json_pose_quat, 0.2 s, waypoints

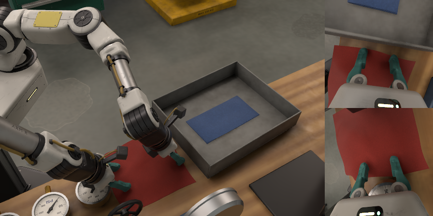R 488 -84 17, 42 41 -81, 70 -71 0, 50. L 600 27 17, 32 32 -89, 70 -71 0, 51. Camera 710 -485 757, -18 65 -73, 96 26 0
{"right": {"position": [0.488, -0.084, 0.017], "rotation": [0.116, -0.881, -0.361, -0.284], "gripper": 0.050}, "left": {"position": [0.600, 0.027, 0.017], "rotation": [0.088, -0.901, -0.369, -0.213], "gripper": 0.051}}

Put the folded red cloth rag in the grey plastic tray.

{"right": {"position": [0.489, -0.084, 0.013], "rotation": [0.116, -0.881, -0.361, -0.283], "gripper": 0.040}, "left": {"position": [0.601, 0.028, 0.013], "rotation": [0.088, -0.901, -0.368, -0.213], "gripper": 0.041}}
